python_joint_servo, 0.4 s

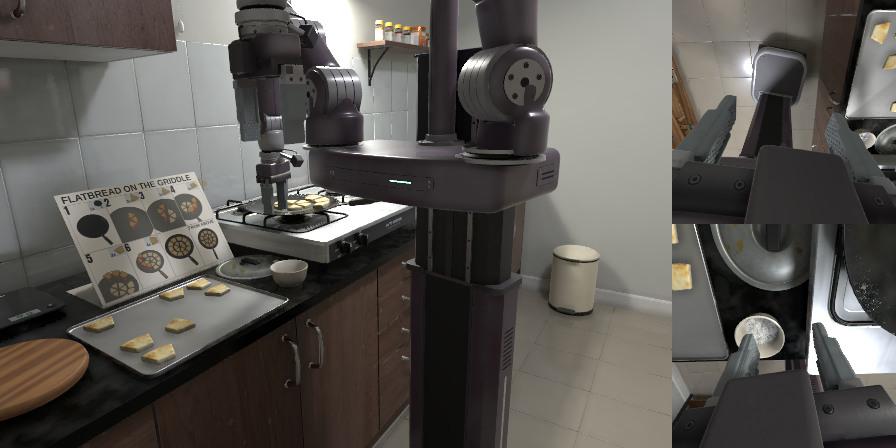R joints 98 45 -2 136 0 1 -29, 21 -476 192, 0 -1 -100, -93 -36 0, 57. L joints -32 3 18 103 0 55 32, 349 5 425, 0 0 -100, 0 -100 0, 94. Torso joints 877. Base. Camera 709 532 464, -64 -72 -26, -74 67 -4
right.servo_j([1.705, 0.780, -0.029, 2.368, -0.004, 0.015, -0.499])
right.gripper.move(0.057)
left.servo_j([-0.561, 0.061, 0.310, 1.806, -0.001, 0.966, 0.561])
left.gripper.move(0.094)
torso.move(0.877)
base.move(0.000, 0.000, 0.000)

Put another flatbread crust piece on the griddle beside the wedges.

right.servo_j([1.350, 0.722, 0.063, 2.464, -0.024, -0.111, -0.407])
left.servo_j([-0.560, 0.061, 0.310, 1.805, 0.000, 0.966, 0.559])
